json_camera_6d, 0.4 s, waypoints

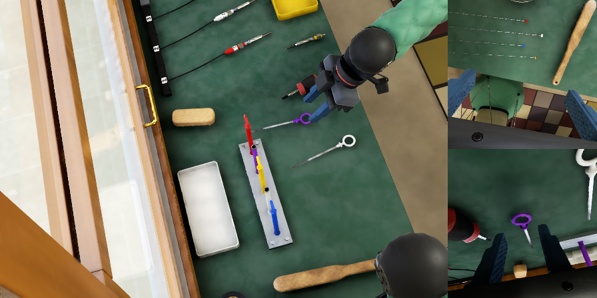R 193 -90 1441, -45 48 75, 17 87 -46, 40. L 257 237 980, 13 44 89, -24 -85 46, 110. Camera 1311, -13 -44 -89
{"right": {"position": [0.193, -0.090, 1.441], "rotation": [0.877, 0.079, 0.474, 0.169, 0.872, -0.459], "gripper": 0.040}, "left": {"position": [0.257, 0.237, 0.980], "rotation": [-0.962, 0.274, 0.004, -0.241, -0.853, 0.463], "gripper": 0.110}}

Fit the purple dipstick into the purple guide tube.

{"right": {"position": [0.182, -0.074, 1.467], "rotation": [0.875, 0.081, 0.477, 0.169, 0.873, -0.458], "gripper": 0.040}, "left": {"position": [0.257, 0.236, 0.980], "rotation": [-0.962, 0.274, 0.005, -0.241, -0.853, 0.464], "gripper": 0.110}}
